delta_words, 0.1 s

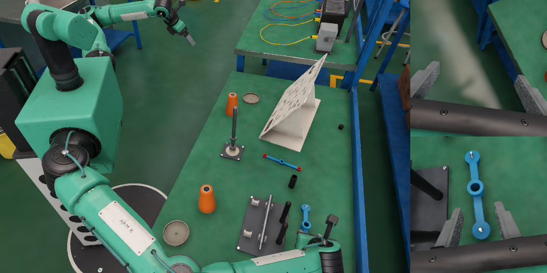R 317 858 393, 16 74 65, 97 1 -25, 46. L -111 629 1319, 41 86 31, 58 2 -81, 110. Base. Camera 921, -2 71 70, 100 2 0

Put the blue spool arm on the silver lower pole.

R left 1 down 22 away 9 cw 1 L right 0 B500500500
